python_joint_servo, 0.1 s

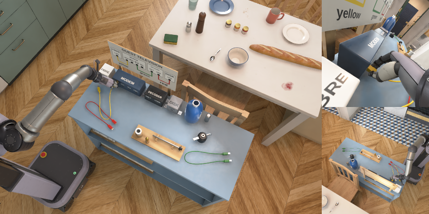R joints 113 16 23 76 87 65 -26, 610 -262 42, 33 -10 -94, -3 -99 10, 10, tips 9 30 104, 15 52 105, 5 52 104, -8 37 47. Torso joints 724. Base. Camera 64 -854 1352, 38 19 -91, 47 -88 1
arm.servo_j([1.969, 0.275, 0.409, 1.323, 1.523, 1.129, -0.453])
arm.gripper.move(0.010)
arm.move_thumb(0.009, 0.030, 0.104)
arm.move_index(0.015, 0.052, 0.105)
arm.move_middle(0.005, 0.052, 0.104)
arm.move_ring(-0.008, 0.037, 0.047)
torso.move(0.724)
base.move(0.000, 0.000, 0.000)

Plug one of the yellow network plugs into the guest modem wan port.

arm.servo_j([1.955, 0.270, 0.416, 1.288, 1.525, 1.121, -0.476])
arm.gripper.move(0.000)
arm.move_thumb(0.017, 0.065, 0.083)
arm.move_index(0.016, 0.032, 0.097)
arm.move_middle(0.004, 0.034, 0.096)
